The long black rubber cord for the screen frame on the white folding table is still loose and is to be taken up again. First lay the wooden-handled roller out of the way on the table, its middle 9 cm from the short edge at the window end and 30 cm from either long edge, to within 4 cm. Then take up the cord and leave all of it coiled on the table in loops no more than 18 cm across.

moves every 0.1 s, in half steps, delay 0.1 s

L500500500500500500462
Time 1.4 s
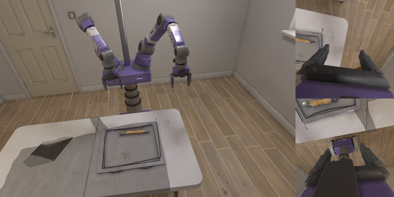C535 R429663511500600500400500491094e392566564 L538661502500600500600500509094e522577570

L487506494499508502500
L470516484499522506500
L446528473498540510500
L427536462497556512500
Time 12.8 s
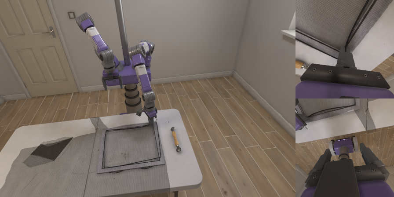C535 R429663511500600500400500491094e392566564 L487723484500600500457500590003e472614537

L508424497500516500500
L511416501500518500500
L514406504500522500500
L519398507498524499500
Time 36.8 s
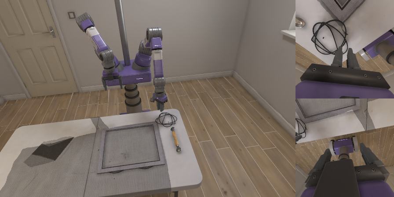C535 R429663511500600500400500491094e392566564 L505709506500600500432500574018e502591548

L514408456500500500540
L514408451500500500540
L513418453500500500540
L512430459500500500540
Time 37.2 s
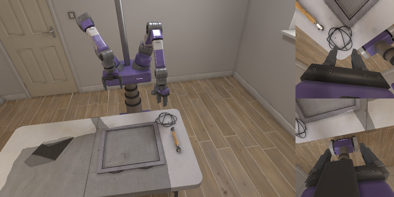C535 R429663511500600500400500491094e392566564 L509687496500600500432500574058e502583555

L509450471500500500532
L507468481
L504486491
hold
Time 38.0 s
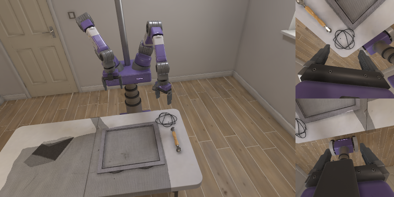C535 R429663511500600500400500491094e392566564 L510679491500600500432500574090e502582555

hold
hold
hold
hold
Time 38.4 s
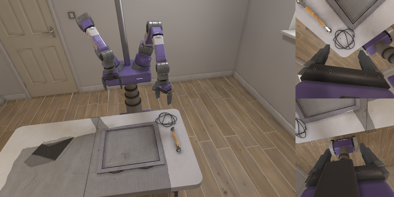C535 R429663511500600500400500491094e392566564 L510679491500600500432500574090e502582555

done
